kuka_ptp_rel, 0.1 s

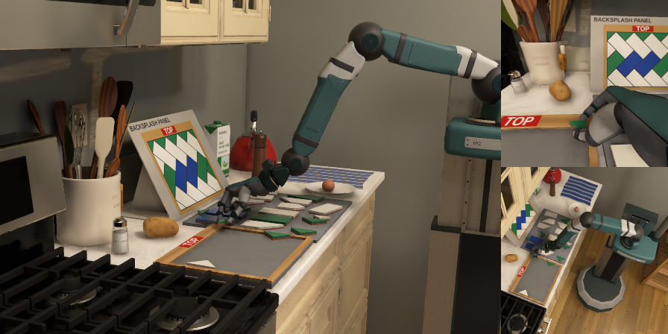R joints 71 68 90 -30 54, 311 -628 48, 59 -23 -77, -37 -93 0, 7, tips 15 31 124, 15 62 126, 7 44 66. Torso joints 852. Base. Camera 1913 9 540, -92 -33 -20, -34 94 3

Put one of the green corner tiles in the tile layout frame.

PTP_REL {A1 0.02, A2 0.52, A3 -0.34, A4 -0.18, A5 -0.01}
GRIP(0.0)
